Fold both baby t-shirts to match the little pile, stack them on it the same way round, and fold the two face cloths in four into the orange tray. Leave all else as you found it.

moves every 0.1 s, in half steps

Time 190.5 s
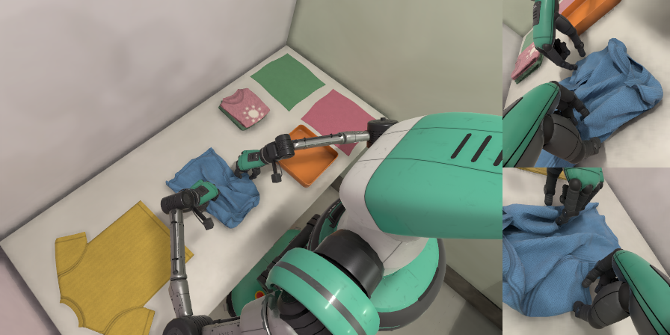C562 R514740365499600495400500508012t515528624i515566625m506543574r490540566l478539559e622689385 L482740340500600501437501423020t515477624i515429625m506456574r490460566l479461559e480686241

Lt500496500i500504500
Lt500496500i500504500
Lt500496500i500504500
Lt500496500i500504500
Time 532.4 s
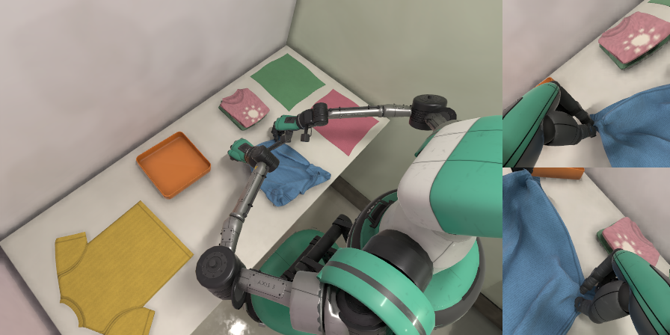C562 R547744408496600492408500538000t515534624i517553626m506544574r490540566l478539560e653672396 L511726379505599510565505424000t514460626i517448626m507455563r490457556l478458551e496672274

Rt500505500i501494498
Rt500505500
Rt500501500
Rt500507498i500495498
Rt502519493i503483493m500500498r500500498l501500498
R503506500t503530487i505473486m500500497r500500497
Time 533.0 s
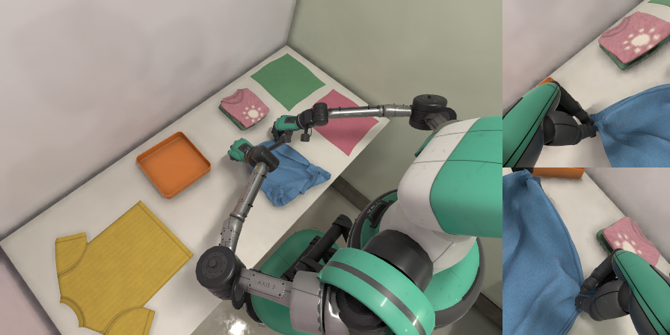C562 R547744408497600492408500538000t515536625i517551625m506544573r490540565l479539559e653672396 L511726378505599510565505424000t514460626i517448626m507455563r490457556l478458551e496672274

Rt504533484i506470483m500500497l501501497
Rm500500497r500500497l501500497
R500508500m500500497r500500497
Rm500500497l500500498
Rm500500497r500500497l500500498
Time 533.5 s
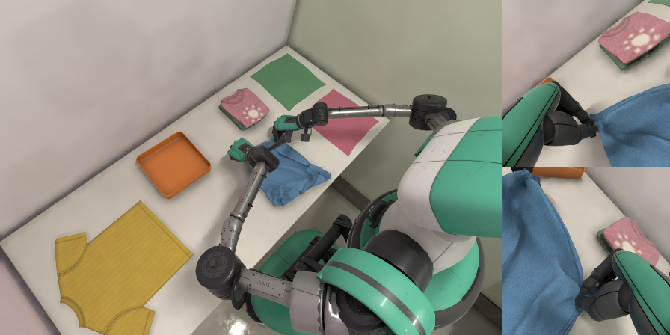C562 R547744408497600492408500538000t515536625i517551625m506544569r490540561l479539555e653672396 L511725378504599510565505424000t514460626i517448626m507455563r490457556l478458551e496672274

Rm500500497l500500498
Rm500500497r500501497l500501498
Rm500500497l500501498
Rr500501498l500501498
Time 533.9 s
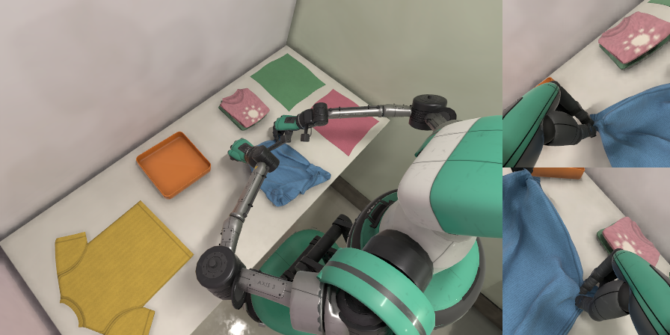C562 R547744408497600492408500538000t515536625i517551625m506544564r490541558l479540552e653672396 L511726378505599510565505424000t514460626i517448626m507455563r490457556l478458551e496672274

Rm500501498r499501498
R503506500l500501499
Rr499501499
Rr500502499
R501508499
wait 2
R503498500 L500498500
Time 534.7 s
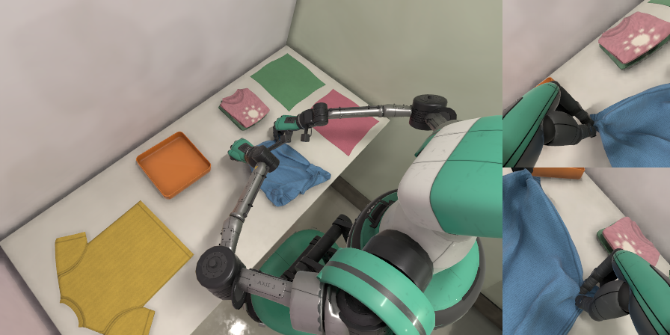C562 R547744408497600492408500538000t515537625i517551625m506545563r490543556l478542551e653672396 L511726378505599510565505424000t514460626i517448626m507455563r490457556l478458551e496672274

R504488501500500500500 L500494500
R504474504501500501500 L501490499501502499500
R504462504 L504486496501504499500
R506452503501500504500 L506484494500504500500
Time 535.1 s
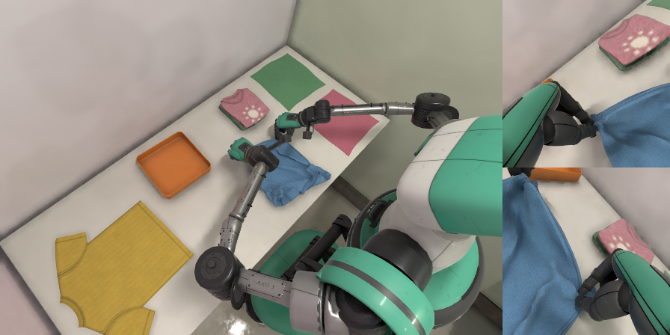C562 R548739409496600492408499538000t515537625i517551625m506545563r490543556l478542551e655670397 L512724378505599510564504423000t514460626i517448626m507455563r490457556l478458551e496671273

R506448503 L507480496501504501500
R506448506501500504500 L507480496501504501500
R506448506 L507478496500506500500
R507448504500500503500 L508474494500506500500
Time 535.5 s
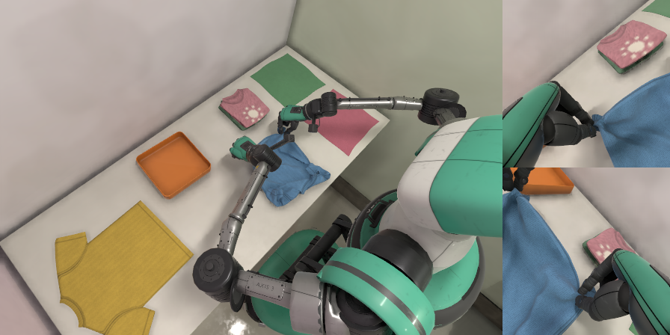C562 R549729410494600493408497538000t515537625i517551625m506545563r490543556l478542551e658665398 L513720377505599510561505421000t514460626i517448626m507455563r490457556l478458551e495670273

R507448504500500503500 L508472494503506500500
R510448501500500503500 L510468493503506500500
R511448500500500503500 L510466493501506501500
R511448500500500503500 L513462493501506501500
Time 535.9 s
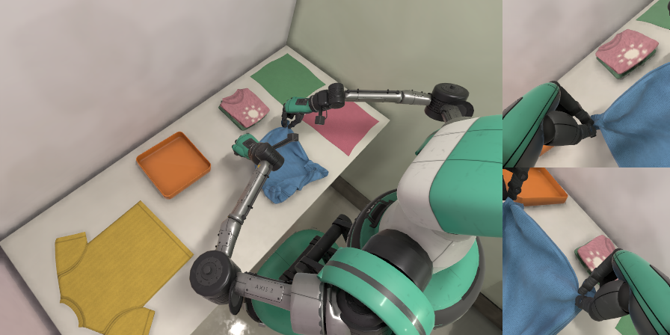C562 R551718410491599494408494538000t515537625i517551625m506545563r490543556l478542551e662661398 L515713376505599512558507419000t514460626i517448626m507455563r490457556l478458551e493668271

R511450497500500503500 L513462493501506501500e490482496
R513448498501500504500 L513460493501506501500e490480496
R514448497 L513458493501506501500e491482497
R516448498500500503500 L514458491503506500500e493484496
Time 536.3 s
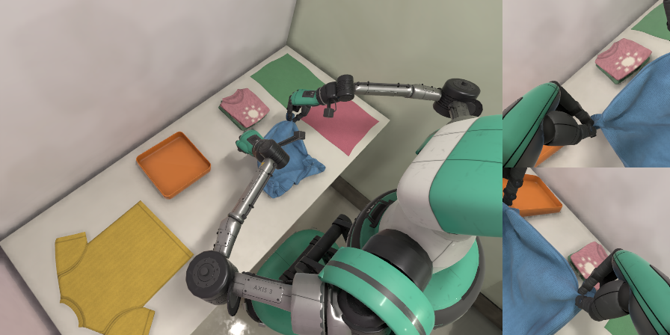C562 R553708410489599495408492538000t515537625i517551625m506545563r490543556l478542551e666656398 L517705375504599513554509416000t514460626i517448626m507455563r490457556l478458551e492665270

R514450497500500503500 L513456493503506500500
R513448498500498503500 L513456496501506501500
R514448500500498503500 L513456496501504501500
R516448501501500504500 L514456497501502501500
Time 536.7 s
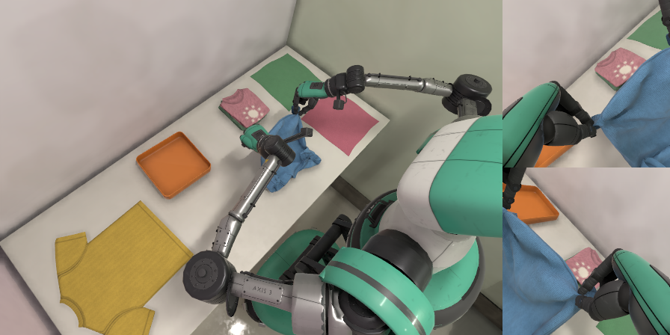C562 R556697410487599495408490538000t515537625i517551625m506545563r490543556l478542551e670651397 L520697374504599514551510415000t514460626i517448626m507455563r490457556l478458551e490662270

R517450500501500504500 L514454497503500503500
R517450500501500504500 L517452500504500501500
R518450501500500503500 L517450503504500501500
R517450503500500503500 L518448504
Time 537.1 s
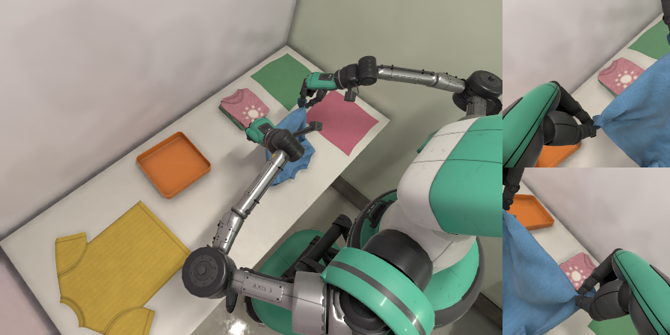C562 R559687410484599496408487538000t515537625i517551625m506545563r490543556l478542551e675646395 L523687374503598517551513415000t514460626i517448626m507455563r490457556l478458551e490659273

R518450504501500504500 L518448504503500503500e499476521
R518450504501500504500 L518448504503500503500e499476518
R520450502501500504500 L520450505503500503500e502478521
R520450502501500504500 L520450505504500501500e503478523
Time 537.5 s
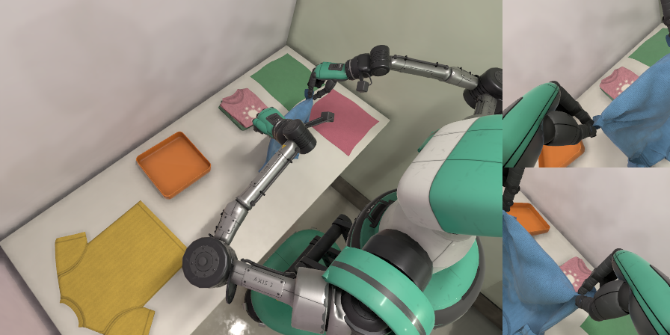C562 R563677411481598497409484538000t515537625i517551625m506545563r490543556l478542551e679640393 L527676375501598519551516415000t514460626i517448626m507455563r490457556l478458551e490654277

R520452505501500504500 L520450505504500501500
R519452507501500504500 L519450507503500503500
R519450507501500504500 L519450507504500504500
R520450508501500504500 L520452508506500503500
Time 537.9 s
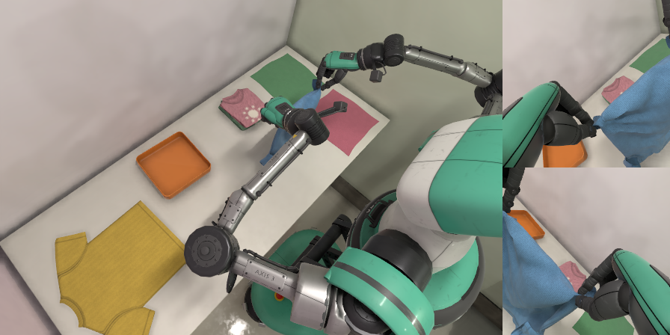C562 R567668413478598498409481538000t515537625i517551625m506545563r490543556l478542551e683636390 L531666376499598522550519416000t514460626i517448626m507455563r490457556l478458551e491650282

R520452508501500504500 L520452508506500503500
R520456508501500504500 L517456508
R517460508501500504500 L517462508503500503500
R514468508501500504500 L513468507504500501500
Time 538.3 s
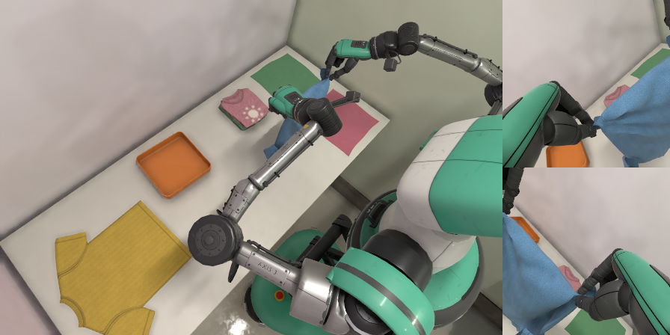C562 R571658415475597499410477538000t515537625i517551625m506545563r490543556l478542551e686633387 L534658378498597524550522416000t514460626i517448626m507455563r490457556l478458551e493646287

R510476504 L511476505504500501500
R507486501 L506488503
R503494500
hold
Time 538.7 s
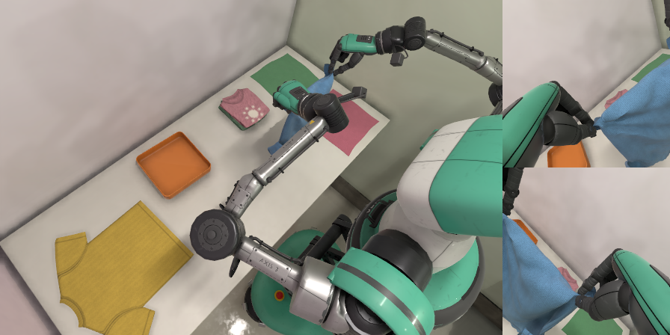C562 R572655415474597500410476538000t515537625i517551625m506545563r490543556l478542551e687632386 L536654379497596526550524417000t514460626i517448626m507455563r490457556l478458551e493645289

hold
hold
hold
hold
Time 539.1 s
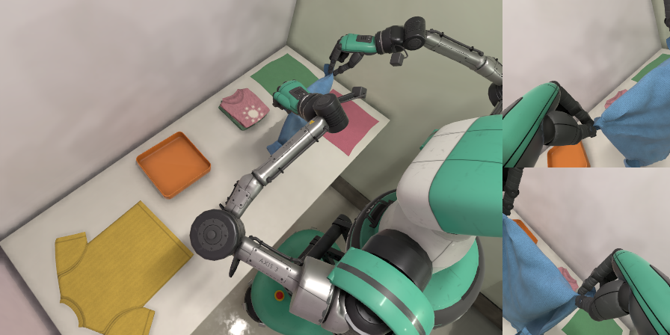C562 R572655415474597500410476537000t515537625i517551625m506545563r490543556l478542551e687632386 L536654379497596526550524417000t514460626i517448626m507455563r490457556l478458551e493645289

hold
hold
hold
hold
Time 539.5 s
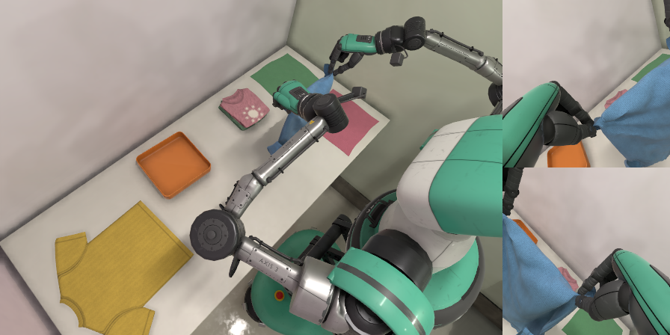C562 R572655415474597500410476537000t515537625i517551625m506545563r490543556l478542551e687632386 L536654379497596526550524417000t514460626i517448626m507455563r490457556l478458551e493645289

hold
hold
hold
hold
hold
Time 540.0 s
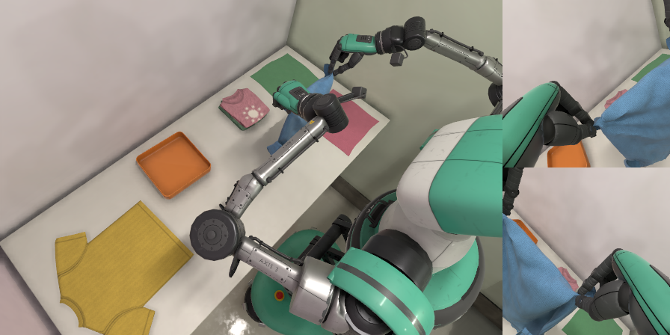C562 R572655415474597500410476537000t515537625i517551625m506545563r490543556l478542551e687632386 L536654379497596526550524417000t514460626i517448626m507455563r490457556l478458551e493645289

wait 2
R500500500
R501506501 L503506500
R503512503 L504514501500502500500
R503518506501498501500 L506524503
